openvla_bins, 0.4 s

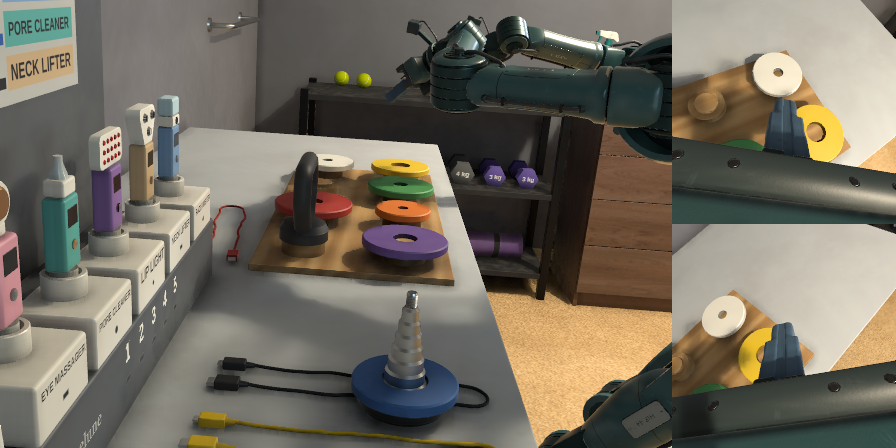R 234 -307 1700, -62 39 69, 68 -18 71, 0. L 119 -267 1585, -61 39 68, 67 -19 71, 0. Base. Camera 434, 6 -95 -30

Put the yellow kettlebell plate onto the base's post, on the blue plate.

128 128 128 128 128 128 1 128 128 128 128 128 128 0 128 128 123
